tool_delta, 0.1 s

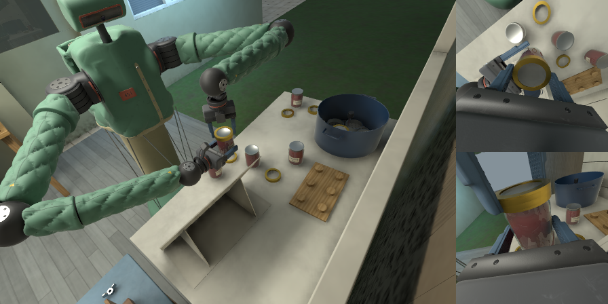R -95 630 685, 62 14 77, 78 0 -63, 77. L -98 560 681, 0 100 0, 99 0 14, 71. Base. Camera 1621, -10 70 71, 99 14 0

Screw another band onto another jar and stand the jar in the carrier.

R500500501501500500530 L500500499500500500490
